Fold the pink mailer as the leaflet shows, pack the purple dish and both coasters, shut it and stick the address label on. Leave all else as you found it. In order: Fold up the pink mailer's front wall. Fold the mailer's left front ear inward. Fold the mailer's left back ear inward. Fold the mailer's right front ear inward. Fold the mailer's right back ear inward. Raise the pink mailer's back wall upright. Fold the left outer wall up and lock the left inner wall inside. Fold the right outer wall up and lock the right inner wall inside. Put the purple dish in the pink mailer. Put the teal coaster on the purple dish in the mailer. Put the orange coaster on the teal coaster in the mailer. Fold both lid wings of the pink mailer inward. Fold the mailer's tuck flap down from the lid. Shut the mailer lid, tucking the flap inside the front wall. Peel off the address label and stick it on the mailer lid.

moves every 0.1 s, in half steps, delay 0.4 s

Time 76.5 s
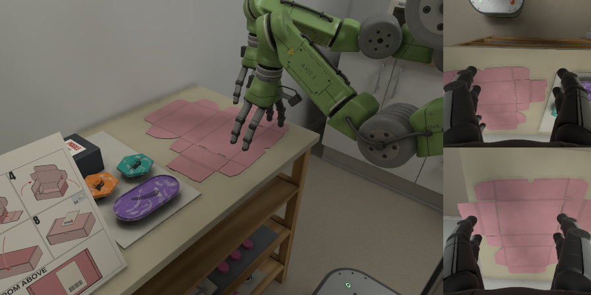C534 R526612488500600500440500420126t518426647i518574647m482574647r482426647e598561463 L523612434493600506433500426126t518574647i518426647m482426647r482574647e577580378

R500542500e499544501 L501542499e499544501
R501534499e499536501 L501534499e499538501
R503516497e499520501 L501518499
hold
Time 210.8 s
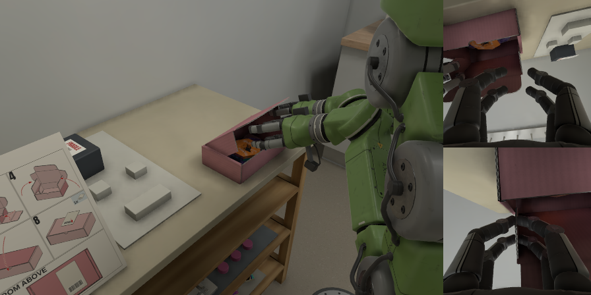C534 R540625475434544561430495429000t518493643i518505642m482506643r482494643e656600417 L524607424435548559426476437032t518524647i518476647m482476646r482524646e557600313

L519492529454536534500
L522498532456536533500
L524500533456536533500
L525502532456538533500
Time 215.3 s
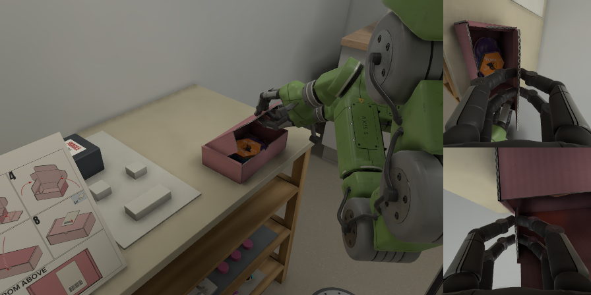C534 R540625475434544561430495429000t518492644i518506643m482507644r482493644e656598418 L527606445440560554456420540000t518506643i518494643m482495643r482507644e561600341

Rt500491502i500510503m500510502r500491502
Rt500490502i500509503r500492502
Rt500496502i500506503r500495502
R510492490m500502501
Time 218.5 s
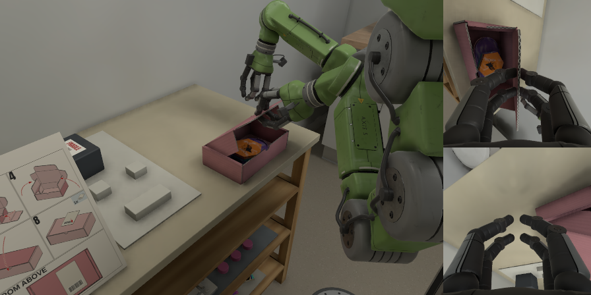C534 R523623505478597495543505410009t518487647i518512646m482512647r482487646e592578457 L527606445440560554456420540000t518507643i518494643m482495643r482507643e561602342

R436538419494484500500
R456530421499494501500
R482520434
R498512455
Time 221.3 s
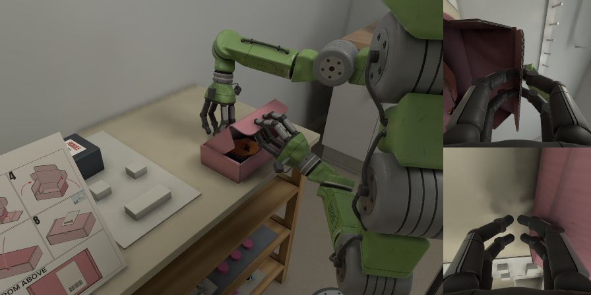C534 R496638476488596474576492435005t518487647i518508645m482513646r482487646e572575455 L526613446432460561529408473000t519508644i518496643m482496642r482507644e559614335

Ri500511502 L519494482475500471500t500493497i500511495m500511495r500488495
Ri500511502 L519488482469500466500t500501501i500501500m500501500r500500501
L516484485466500463500t500502500i500500499m500500499r500501500
L515482490466500463500i500499499m500499499r500501499
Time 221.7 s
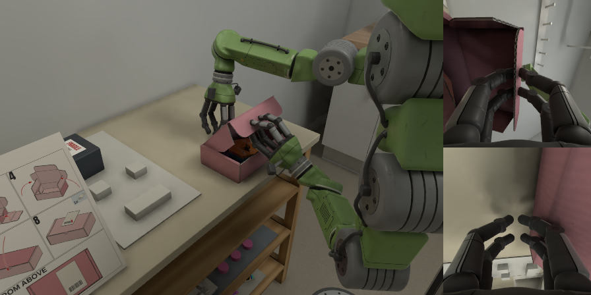C534 R496638476488596474576492435007t518487647i518510646m482513646r482487646e572575455 L524615448433455559533411470000t519507644i518495644m482494643r482507643e560616339

Ri500505501 L513488495478502474500t500501499i500499499m500498499r500501499
Ri500502500 L510494495488502486500
Ri500501500 L523490481481500479500t500509501i500490501m500490501r500508501
Ri500499500 L538480465468498464500t500518502i500482502m500483503r500518502
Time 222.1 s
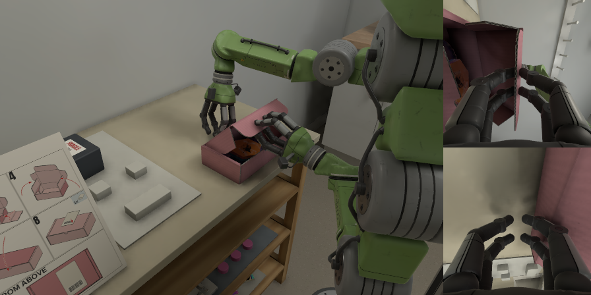C534 R496639476488596474576492435013t518487647i518516647m482513646r482487646e572576455 L527613445426485566511401490001t518510645i518493645m482493644r482509644e556610330

Ri500498500 L534468469460498455500t500517502i500481502m500482503r500518502
Ri500497500 L518456487457500452500t500510501m500487502
Ri500496499 L500450503456500451500i500493501r500505501e545494572
Ri500496499 L488450516456500451500
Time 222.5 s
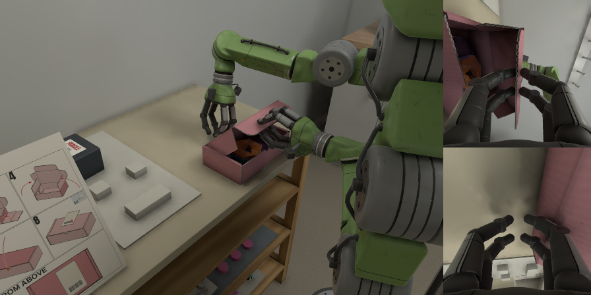C534 R497639476488596474576492435016t518487647i518519648m482513646r482487646e572576455 L530612442426508567494400505007t518513644i518490644m482489643r482512644e553607327

L480458528456502451500
L471472534457502452500i500499500m500499500
L464486535457500452500
Re499502501 L462496535460500455500e470426614
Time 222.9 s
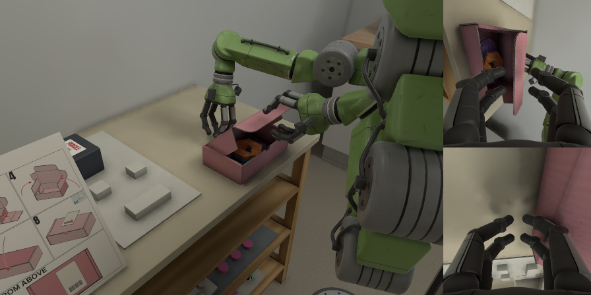C534 R497639476488596474576492435013t518487647i518516648m482513646r482487646e572576455 L534605438436552557461415534041t518529646i518472646m482472646r482529646e557603334

Re499504501 L475498521475502471500e473454573
L492500506
hold
hold
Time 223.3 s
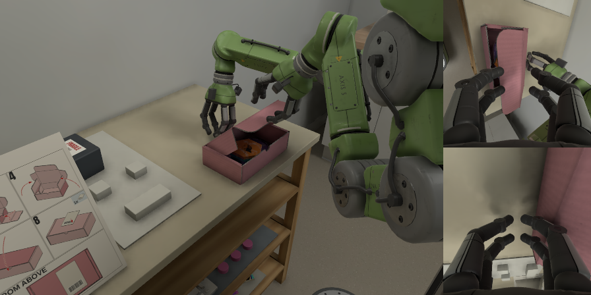C534 R497639476488596474576492435010t518487647i518514647m482513646r482487646e572576455 L528600445462586534436449557043t518530646i518470647m482471646r482530647e560591361

L506500497500500500500
L503500500
R501500499 L501506501497500497500
R503500494 L501518499494498495500
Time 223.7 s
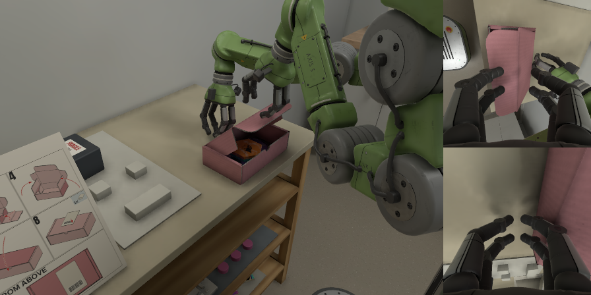C534 R497639476488596474576492435010t518487647i518514647m482513646r482487646e572577455 L524600447473593524431464562043t518530646i518470646m482471646r482530647e557585370

R505498491500498500500 L501530496494498492500
R507498490 L505536494
R507498490 L504538496497500497500e500524497
Ri500501500e500496497 L501540499497500497500e499526501
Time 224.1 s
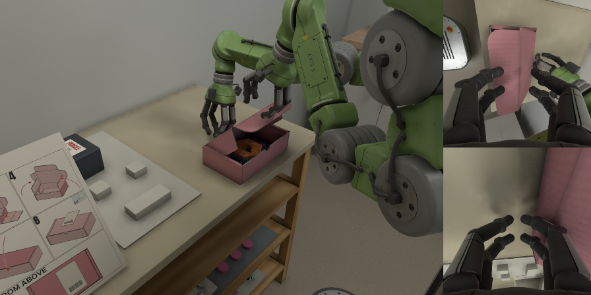C534 R497639476488596474576492435010t518487647i518514647m482513646r482487646e572577455 L525601447474594523430465563043t518530646i518470646m482471646r482530647e557585371

L499536501497500497500e499520501
Ri500504501 L496532504e497516503
L492532506499500499500
Ri500505501 L490528507499500499500
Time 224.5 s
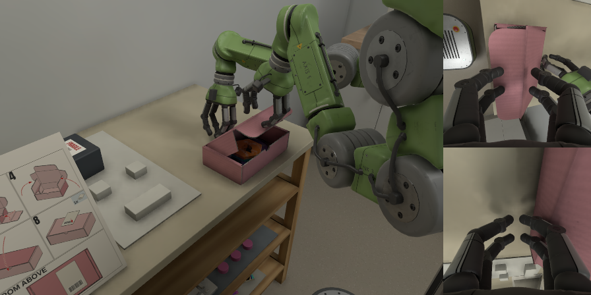C534 R497639474488596474576492436008t518487647i518511646m482513646r482487646e573578454 L525608447478596520428470563043t518530646i518470646m482470646r482530647e556588370

L490526507m500502500
Ri500506502 L493528504i500503500m500503500
L499526501504500504500m500504500
Ri500506502 L503526497510500510500i500504500
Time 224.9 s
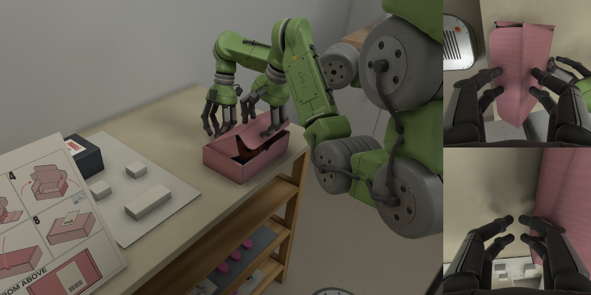C534 R498639474488596474576492436007t518487647i518510646m482513646r482487646e573577454 L525616447480596518428473564045t518530646i518468647m482468647r482530647e556591371

Ri500506501 L505528494513500515500i500505500m500505500
Ri500506501 L510526493516500518500
L512520490t500506500i500499500m500499500r500506500
Ri500507502 L515516487494500495500t500507500i500497500m500497500
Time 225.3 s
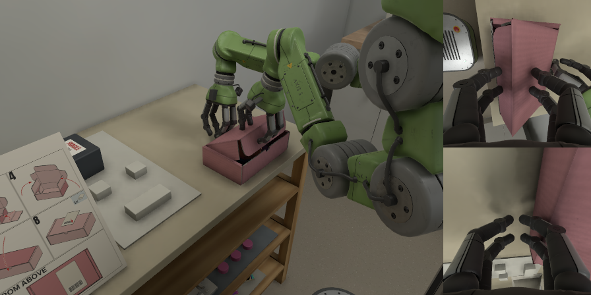C534 R498639474488596474576492436008t518487647i518511646m482513646r482487646e573577454 L523621449480596518428473564046t518530646i518468647m482468647r482530647e556594370

L514514488479500478500t500506500i500496500m500496500r500506500
L510514493471500467500t500503500i500496500m500496500r500503500
Ri500505501 L503514497469500466500
L501512499471500467500
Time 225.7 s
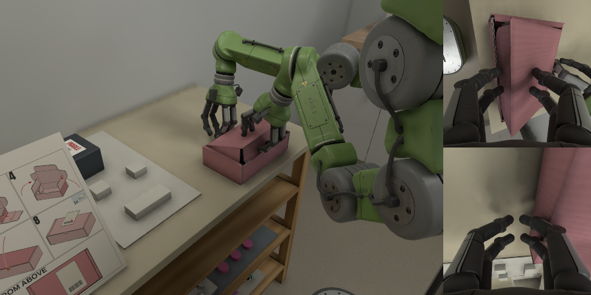C534 R498639474488596474576492436008t518487647i518511646m482513646r482487646e573577454 L525627447471592526431461561047t518532647i518469647m482469647r482531647e559601362

L501510499476500473500t500499500r500499500
Ri500503500 L501510499
Ri500502500 L503508497496500496500r500497501
Lt500497500i500504499m500504499r500496500
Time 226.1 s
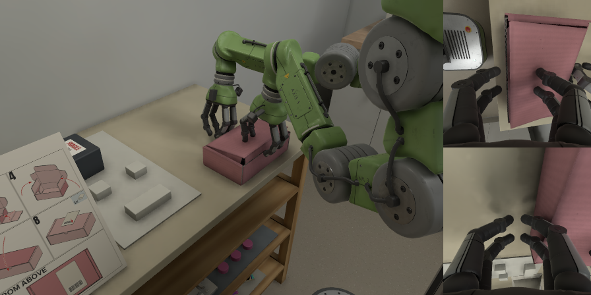C534 R497639474488596474576492436011t518487647i518514647m482513646r482487646e573577454 L527629445490599509426487565057t518538646i518465647m482465647r482538646e555593371

R504484504507500498500i500501500 L504494496503500506500t500494499i500509498m500509498r500490499
R509452519519500491500 L504474496513500515500t500499500i500499500m500499500r500497500
R521428530528502485500t500505500i500495500m500495500r500504500 L498456493525500529500t500497501i500502501m500502501r500498501e524516454
R542428537528502488500i500494500 L487454485532500539500t500492501i500506501m500507501r500495501
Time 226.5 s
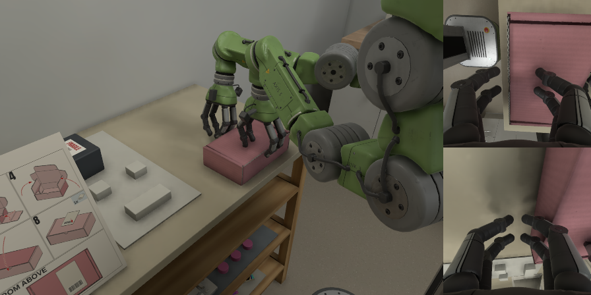C534 R497639474488596474576492436012t518487647i518515647m482513646r482487646e573577454 L527631445503600498425503566057t518537646i518464647m482464647r482539646e552588376

R562440542524502492500t500505500i500494500m500495500 L475456480538500544500t500488500i500512500m500512500r500489500
R578450548521502495500t500505500i500494499m500495500r500504500 L472458480540500545500t500492500i500510500m500510500r500488500
R571462541515500495500i500494500m500495500r500504501 L477466484531500537500t500494500i500505500m500505500r500495500
R539482523i500495500r500504501 L487482493516500521500i500503500m500503500r500495500
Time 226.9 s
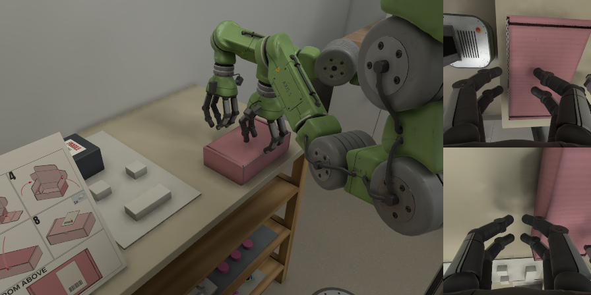C534 R500631478494599485576495435011t518488647i518515647m482512647r482488646e573573452 L527626445491599508425488565050t518534646i518467646m482467646r482534646e555590370

Rt500505498i500494498m500494498r500505498 Lt500494498i500507498m500507498r500493498
R499500501501500499500t500505498i500494497 Lt500499500i500501500m500501500r500497500
Rt500504498
R503498497t500504498m500494497r500505498
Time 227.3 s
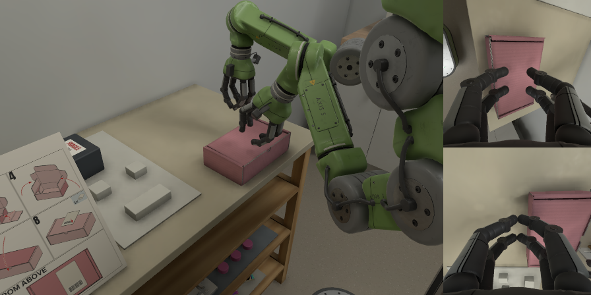C534 R514620488498600501575502434000t518494647i518508647m482506647r482492647e581573451 L521617441463587533435450557028t518522647i518478647m482479647r482523647e560600355

Ri500494497r500506498 L504498496t500501500
Rt500505498i500493497m500494497
R504498498t500504498i500494497
R504498498
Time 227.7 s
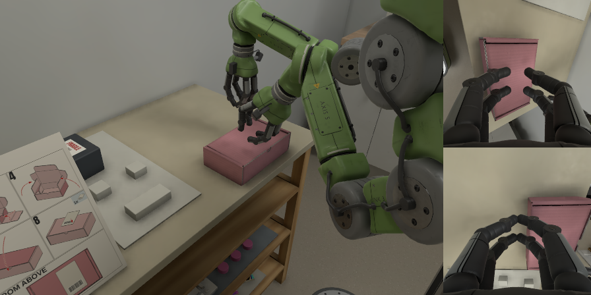C534 R515619489499600502575502434000t518495647i518507647m482505647r482493647e582573451 L519617442460585535436447556022t518519647i518481646m482481646r482519646e561601354

hold
Rt500503498r500505497
Rm500495498
Ri500495498 L499498499t500502500i500498500m500498500r500502500
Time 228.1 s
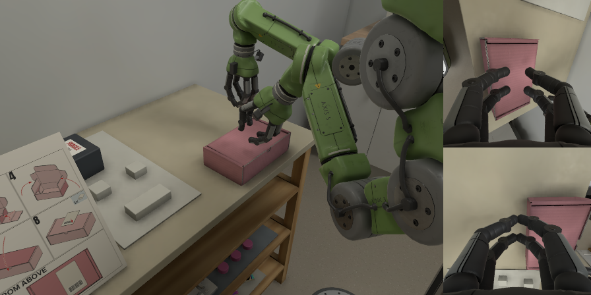C534 R516619489499600502575502434000t518495647i518507647m482505647r482493647e582573450 L520617441460585535436447556024t518520647i518480646m482481647r482520647e561601354

Rr500505498 L465498497507484493500t500504500i500496500m500495500r500504500
L419498496515462484500i500496500
R501500499 L392498492519452480500
Rr500505498 L388496491519450480500m500499500
L389496490521448481500
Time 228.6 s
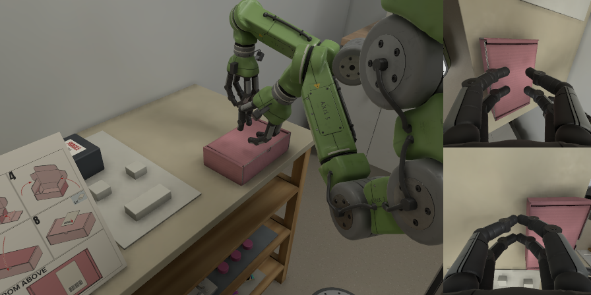C534 R516619489499600502575502434000t518495646i518507647m482505647r482493646e582573450 L519617441460585535435447555026t518521647i518479646m482480647r482521647e561601354

Rm500496498 L392496490522448482500
Rt500503499i500496498r500504498 L398498487522446485500
L400498486524444486500
L402500485525442488500
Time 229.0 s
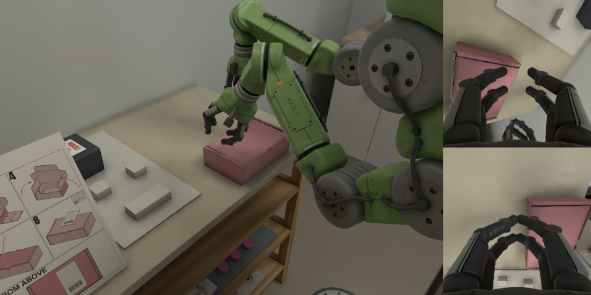C534 R516619489499600502575502434000t518495646i518507647m482505647r482493646e582573450 L496617440462586533414454521032t518524647i518476647m482476647r482524647e556599360

L403500484527442489500
Rt500502498 L406500483525442491500
L407500482525442491500
L412502480529442492500
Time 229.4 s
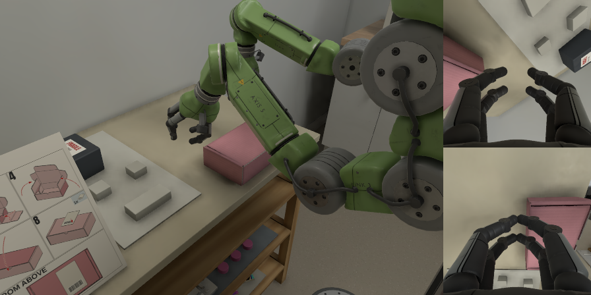C534 R516619489498600502575502434000t518495647i518507646m482505646r482492646e582573450 L473617437459586531409465477032t518524647i518476647m482476647r482524647e547597367

L414502477532444495500
L418504473532444497500
L420504472534444499500
L421506473535446500500
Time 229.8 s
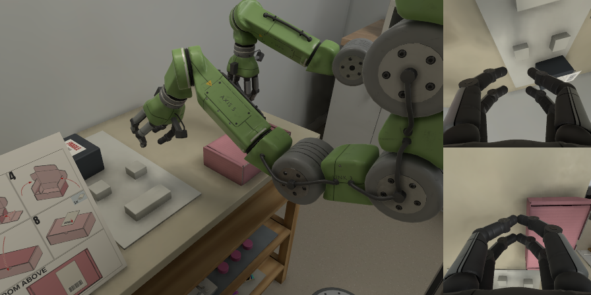C534 R516619489499600502575502434000t518494646i518507646m482505646r482492646e582573450 L452617434454584529426481436032t518524647i518476647m482476647r482524647e538595371

Rr500504498 L420506472535446500500
Rm500497498 L421508470538446500500
L423508469541450500500
L424510464542452501500
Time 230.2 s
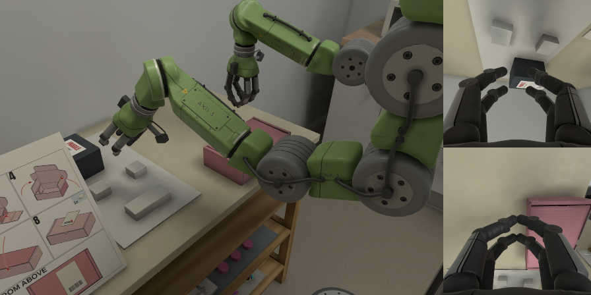C534 R516619489499600502575502434000t518494646i518507646m482505646r482492646e582573450 L433618428445578528459503409032t518524647i518476647m482476647r482524647e531594371

L424512462544452503500
L424514462545452504500
L425512463544454503500
L451506476530468503500
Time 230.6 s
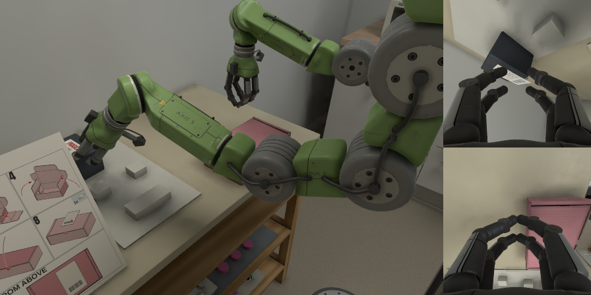C534 R516619489499600502575502434000t518494646i518507646m482505646r482493646e582573450 L415620421435571526495530405032t518524647i518476647m482476647r482524647e524593371

L483502492
L501498501
L504496501500500500500
hold
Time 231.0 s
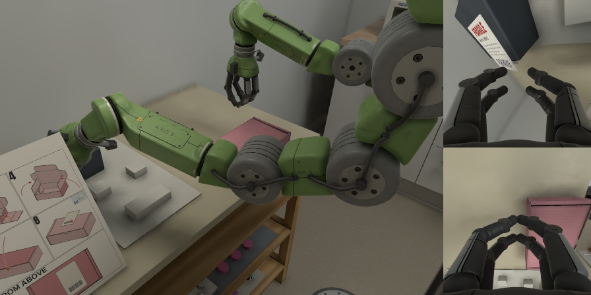C534 R516619489499600502575502434000t518494646i518507646m482505646r482493646e582573450 L398623413426563524525558423032t518524647i518476647m482476647r482524647e517593370

Rr500503499
L492508509
L478516521
L473518526
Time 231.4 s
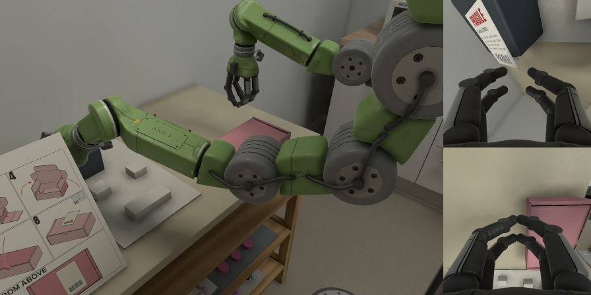C534 R516619489499600502575502434000t518494646i518507646m482505646r482493646e582573450 L397623413425562523527560425032t518524647i518476647m482476647r482524647e516593370

L473514526
L475508523
Ri500497499 L477500522499502501500
L486492517490512505500
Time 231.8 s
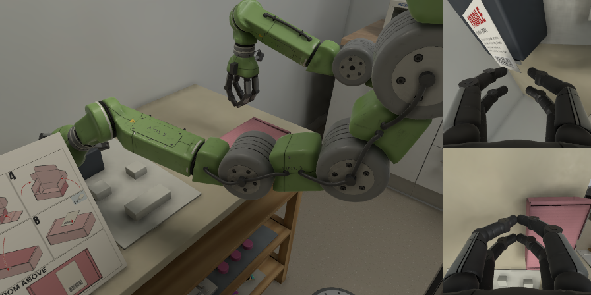C534 R516619488499600502575502434000t518494646i518507646m482505646r482492646e582573450 L394625416425562523527560425032t518524647i518476647m482476647r482524647e513592371

L498482511476526508500t500498500i500501500m500502500r500498500
L506482508473530508500t500497499i500504499m500504499r500496499
L506484505475528507500t500499500i500501500m500501500r500499500
L507492504476526505500t500497499i500504499m500504499r500496499
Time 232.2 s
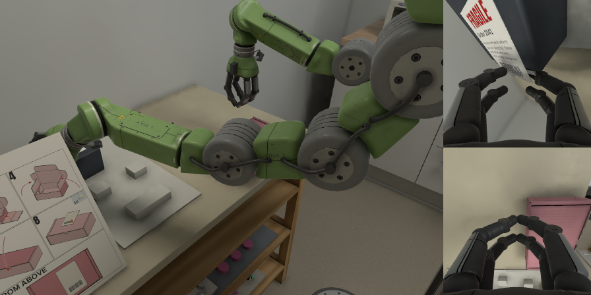C534 R516619489499600502575502434000t518494646i518507646m482505646r482492646e582573450 L388627421425562523525559424032t518524647i518476647m482476647r482524647e507587375

L506492505478526506500t500500501i500500501m500500501r500500501
L507490507473532505500t500499500i500502500m500502500r500498500
L509486508465540503500t500495499i500507498m500507498r500493498
L510484510463546501500t500497500i500503500m500503500r500497500
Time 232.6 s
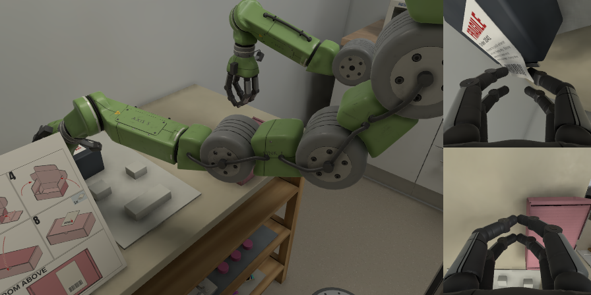C534 R516619488499600502575502434000t518494646i518507646m482505646r482492646e583573450 L388624423427563527505544410028t518522646i518478646m482478646r482521646e505586375

L510486510466546498500t500498499i500503499m500503499r500496499
L509488508473544494500t500501501i500498501m500498501r500502501
L507490510478542491500t500500501i500500501m500501500r500499500
L507490507484540488500t500496499i500505499m500505499r500495499
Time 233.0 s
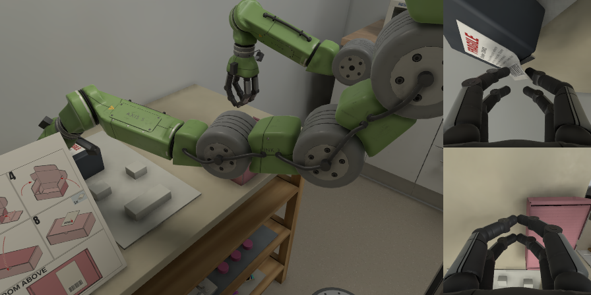C534 R516619489499600502575502434000t518494646i518507646m482505646r482492646e582573450 L389623425433567531479523405020t518518646i518482645m482483645r482517646e504583375

L506490505488536486500t500497500i500502501m500502501r500498501
L506490505495522490500t500496500i500504500m500503501r500497501
L506490503498508496500t500497501i500503501m500503501r500497501
Lt500496500i500505500m500505500r500495500
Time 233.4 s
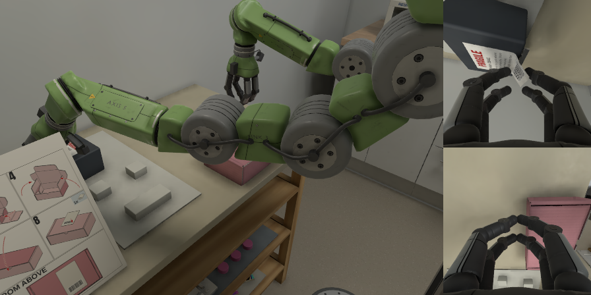C534 R516619489499600502575502434000t518494646i518507646m482505646r482492646e583573450 L391621427447577537449507414020t518518647i518482646m482483646r482516646e498576376

L506494500t500495500i500505500m500505500r500495500
Lt500495500i500505500m500505500r500495500
Lt500495500i500505500m500505500r500495500
Lt500495500i500505500m500505500r500495500
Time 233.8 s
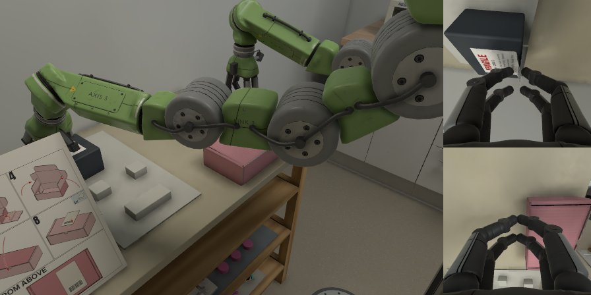C534 R515619489499600502575502434000t518494646i518507646m482505646r482492646e583573450 L392620428457581541438507422010t518513647i518487647m482487647r482512647e492568376

Lt500497499i500504498m500504498r500495498
Lt500494497i500510495m500510495r500490495
L506496500t500490495i500516492m500516492r500484492
L506496500t500489494i500516492m500516492r500484491
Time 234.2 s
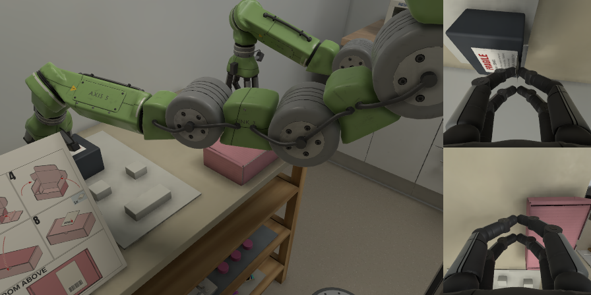C534 R516619489499600502575502434000t518494646i518507646m482505646r482492646e583573450 L392620428457581541438507422000t518507647i518492647m482493647r482507647e492568376

Lm500516492r500484492
L506498500m500516492
hold
L507490501
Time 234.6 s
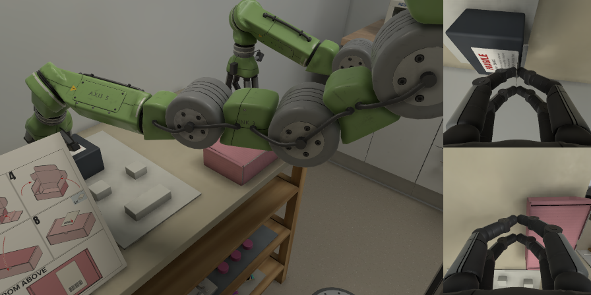C534 R515619489499600502575502434000t518494646i518507646m482505646r482492646e583573450 L392620428457581541438507421000t518506646i518494646m482494646r482505646e492568376

L512470505
L513450509501500499500
L515438511503500497500
L516436512507500496500
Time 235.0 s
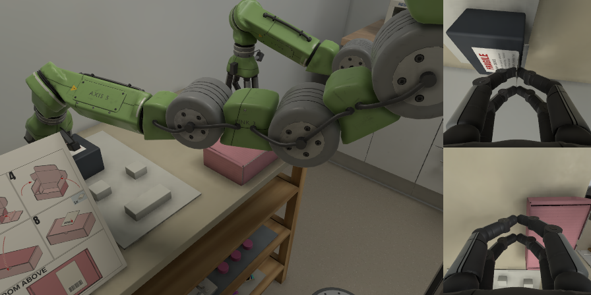C534 R516619489499600502575502434000t518494646i518507646m482505646r482492646e583573450 L392620428457581541438507421000t518506646i518494646m482494646r482505646e492568376

L520434511512496492500e500482500
L526438508515488490500e506492497
L536444506521480487500
L547454505524472486500
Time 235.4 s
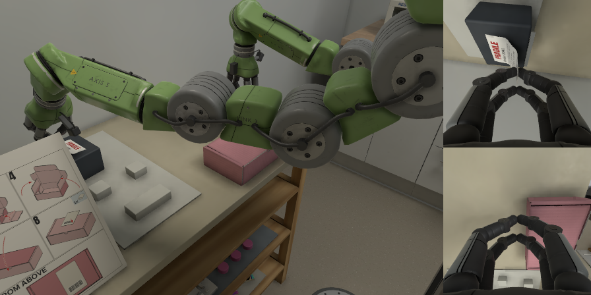C534 R516619489499600502575502434000t518494646i518507646m482505646r482492646e583573450 L394610430458581542439509422000t518505646i518494646m482494646r482505646e493566377

L564468505525468488500
L581482510525468491500
L597496514525468493500
L607504518523468496500
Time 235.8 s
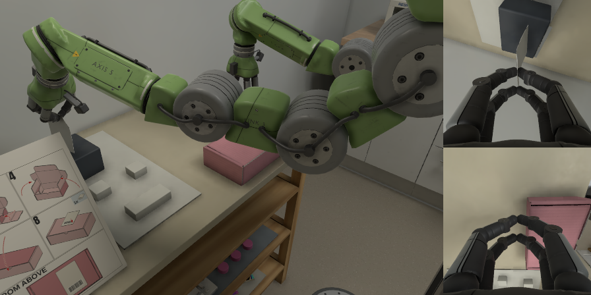C534 R515619488499600502575502434000t518494646i518507646m482505646r482492646e583573450 L400597432460578548449524417000t518505646i518494646m482494646r482505646e495564376

L610508517521468498500
L610510517521470498500
L610510517524470498500
L611510519523468499500
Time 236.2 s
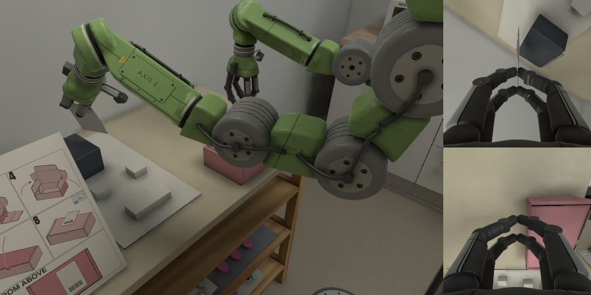C534 R516619489499600502575502434000t518494646i518507646m482505646r482492646e583573450 L417594434452572550472542414000t518505646i518494646m482494646r482505646e511576373

L611510519521468498500
L610510517521468498500
L610512517521468498500
R501498499498500496500 L610512520523470499500
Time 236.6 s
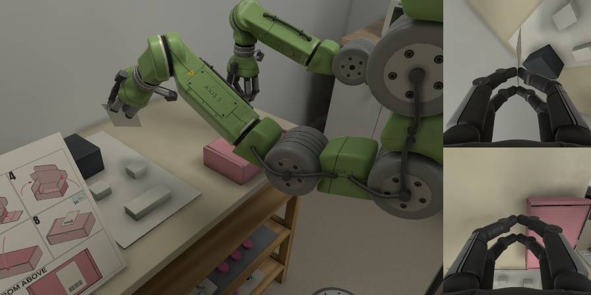C534 R516619489499600502575502434000t518494646i518507646m482505646r482492646e582573450 L440596438441564549493557418000t518505646i518494646m482494646r482505646e533588369

R501498496498502487500 L610514520521470504500
R501496496498502479500 L608518519520472505500
R501496496498502473500 L605524519520474511500
R501494496498502473500e454462514 L605528519519476515500e511514485
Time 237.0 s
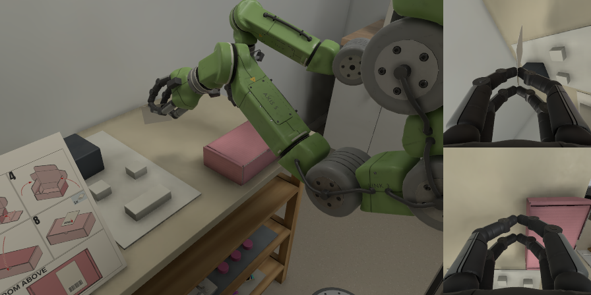C534 R516619489499600501575502434000t518494646i518507646m482505646r482492646e582573450 L464598442430557543513569428000t518505646i518494646m482494646r482505646e551594362

R501496496498504473500 L605528522519476515500
R503496497498502479500 L608528522519476515500
R504496498500500489500 L608528522518476516500
L608528522518476516500
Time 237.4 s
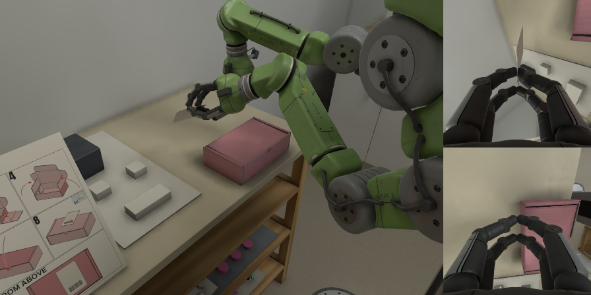C534 R516619488516599499573488433000t518494646i518507646m482505646r482492646e576566452 L486602446419547535522580444000t518505646i518494646m482494646r482505646e560597355

L607526523518476516500
Re499512501 L605526522518476516500e514504541
L605528522516476515500
L591524519513478512500
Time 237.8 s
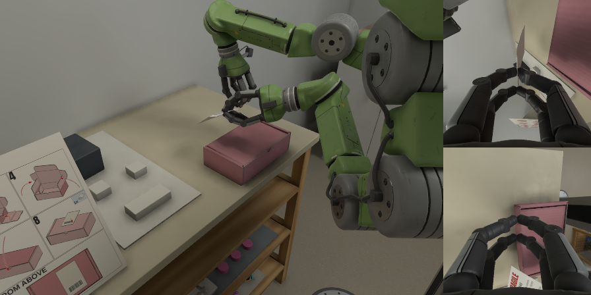C534 R517618487528596498570478432000t518494646i518507646m482505646r482492646e568559454 L509608450409533525521589459000t518505646i518494646m482494646r482505646e561601357

L551510512507488507500
hold
hold
Rr500504498
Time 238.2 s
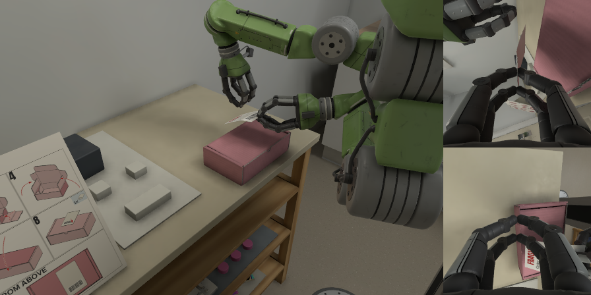C534 R517618487528596498570478432000t518494646i518507646m482505646r482492646e568561454 L531613454403519512516596475000t518505646i518494646m482494646r482505646e567602371

hold
L501500499
R500498500 L500502497
R499498499
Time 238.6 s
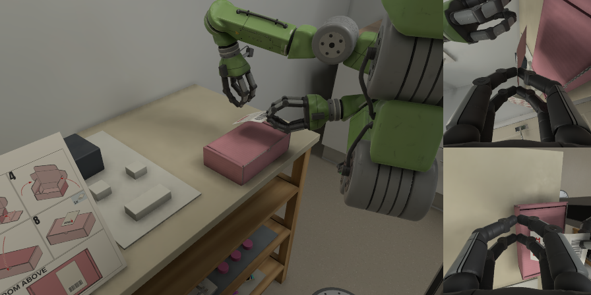C534 R517618488528596498570478432000t518494646i518507646m482505646r482492646e568561454 L534614455402517509515596477000t518505646i518494646m482494646r482505646e570602376

hold
hold
hold
hold
